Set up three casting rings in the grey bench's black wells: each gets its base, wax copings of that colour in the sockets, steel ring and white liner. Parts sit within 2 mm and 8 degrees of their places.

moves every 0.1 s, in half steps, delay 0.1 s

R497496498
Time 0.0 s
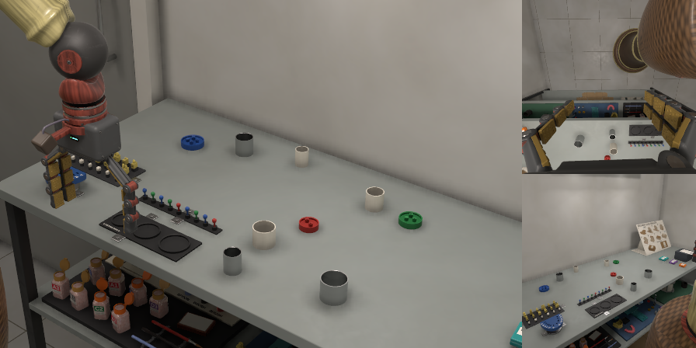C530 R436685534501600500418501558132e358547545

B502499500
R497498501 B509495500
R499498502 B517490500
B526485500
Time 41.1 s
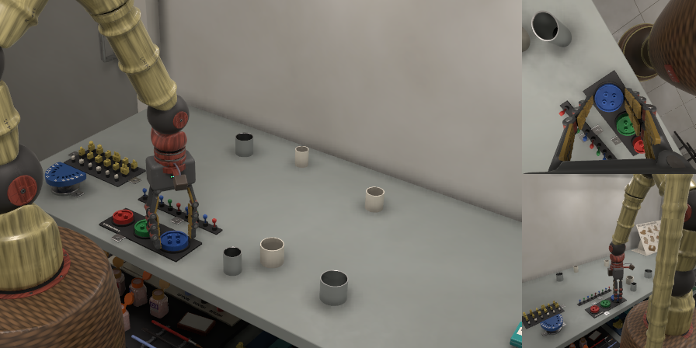C530 R455756630500600500407500463067e417597594

R497470501500498500460
R489462519500494500460
R476466544500488500460
R466476573500482500500
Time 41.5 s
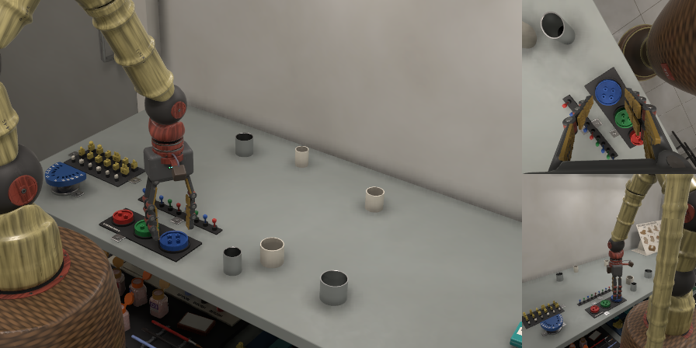C530 R453751632500600500408500460065e413595592

R457490591500478500460
R454498596502478501463
R453500598502478501500
R453498598502478501500
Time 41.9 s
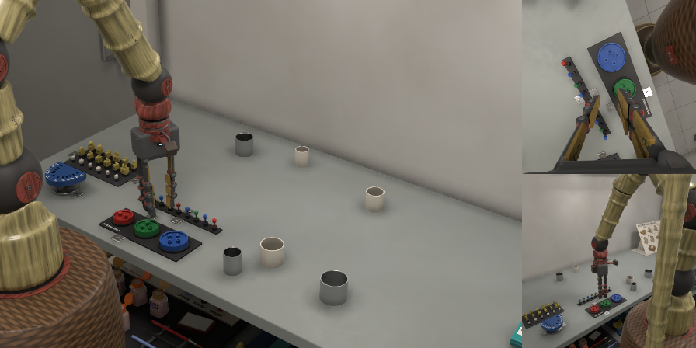C530 R444749652501600499415500447032e411595599

R454498596503478502500
R459498585503480502500
R465500570501484503500
R476504548502488501500
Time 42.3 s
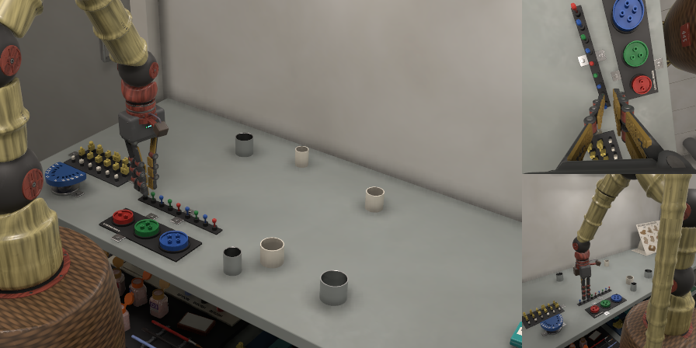C530 R434749673501600499425500434017e408599612

R488508528
R495506509503496502500
hold
hold
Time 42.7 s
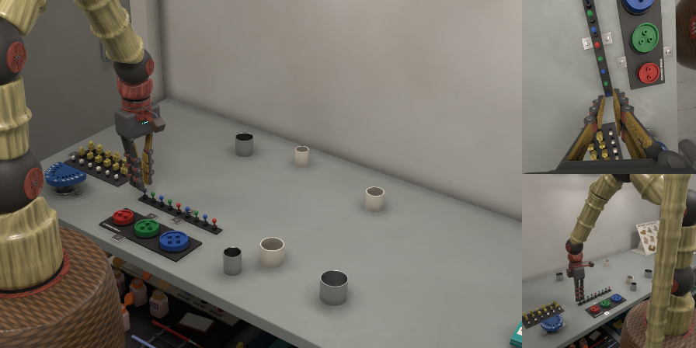C530 R432751677500600500427500431017e408600615

hold
R500506500
R502514501
R502516501
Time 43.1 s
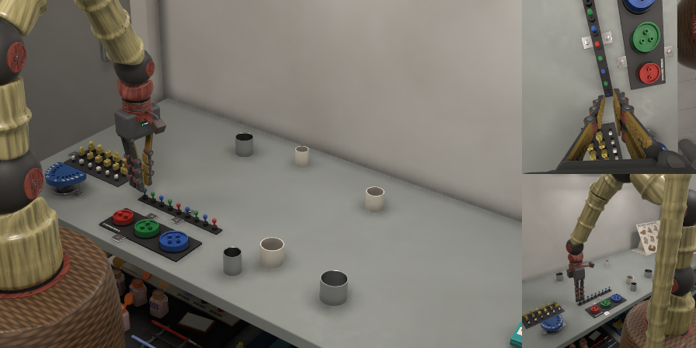C530 R432752677500600500427500431017e408601615

R500514500
hold
R500500496
hold
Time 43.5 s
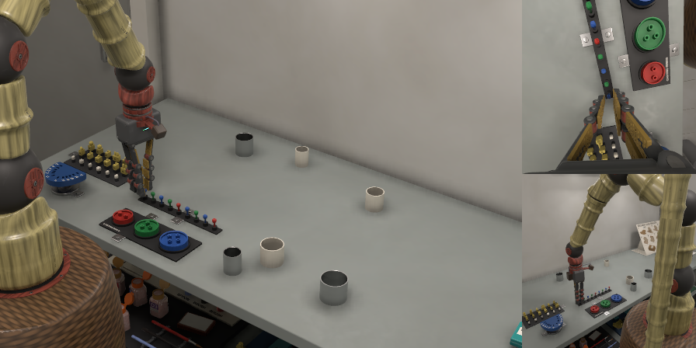C530 R432755677500600500427500431017e409602617

R502498497500500500490
hold
hold
R499496497
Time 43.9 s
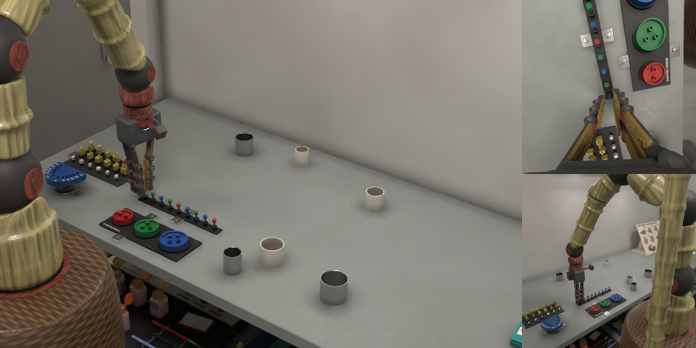C530 R433755677500600500427500431013e409602617

hold
hold
hold
hold
R499476497
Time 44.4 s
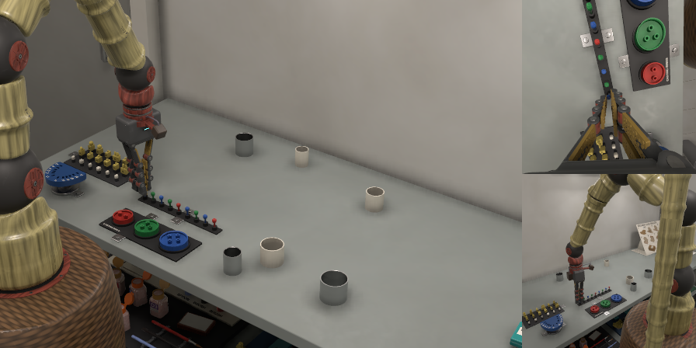C530 R433755677500600500427500431008e409602617

R501456494
R512448477
R524458452
R538474427
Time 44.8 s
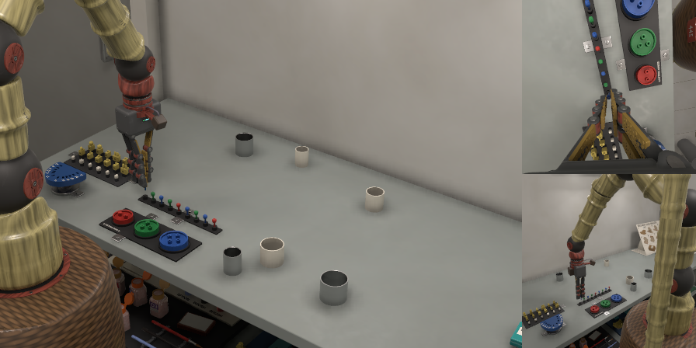C530 R435746673500600500427500431008e408597609

R546490411
R549498406
R550498404498502499500
R549496406
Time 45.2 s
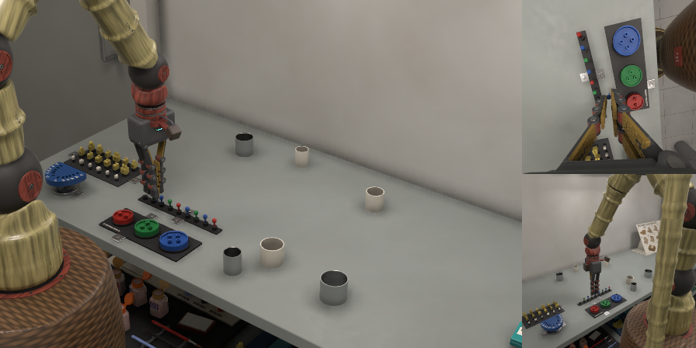C530 R445745654500600501427500432008e410594599

R546496407
R541498415
R536502428
R525508454
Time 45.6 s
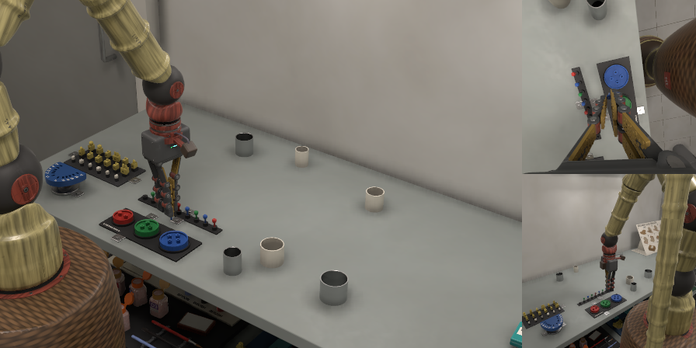C530 R453745636500600501427500432008e411592591

R513512475498500499500
R504510489
hold
hold
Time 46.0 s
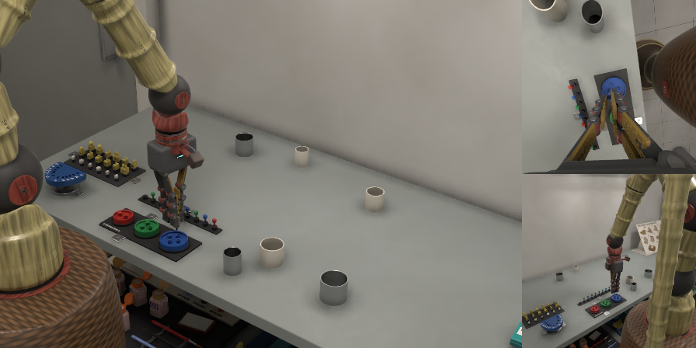C530 R455748633500600500427500432008e412593591

hold
R501498498
R503502499
R501506498
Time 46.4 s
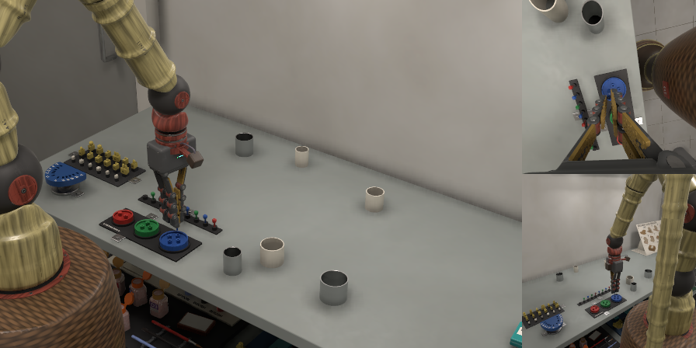C530 R455748633500600500427500432008e413593591

R501506498
R499506497
R499508497
R499508497
